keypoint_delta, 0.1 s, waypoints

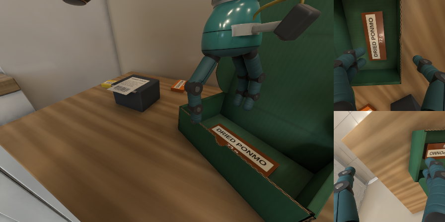R 251 96 2, -2 100 4, -51 -5 86, 126, tips 0 -75 146, 12 74 147, -12 74 146. L 98 127 192, 7 99 -14, -91 1 -41, 90, tips 0 54 145, 12 -52 147, -12 -53 147. Base. Head 46 35. Camera 240, 0 57 82, 100 0 0

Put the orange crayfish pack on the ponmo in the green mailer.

R499500500501500500501500500t500499500i500500500m500500501 L450499534484501520504500491t500500500i500500500m500500500 B500500500 E500500
